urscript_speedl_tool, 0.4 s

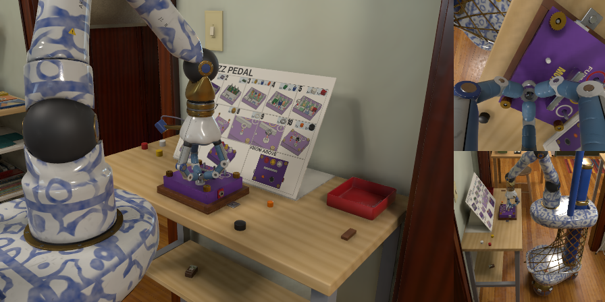R -61 376 869, -3 100 -1, 66 3 75, 17, tips 0 -17 132, 15 8 132, -14 8 132. Base. Camera 432, 0 34 94, 100 0 0

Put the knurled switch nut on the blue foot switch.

speedl(in_tool([0.001, 0.001, 0.018, 0.00, 0.00, 0.00]), a=5)
rq_move(231)
set_thumb([0.000, 0.000, 0.000])
set_index([0.000, 0.000, 0.000])
set_middle([0.000, 0.000, 0.000])
set_base([0.000, 0.000, 0.000])
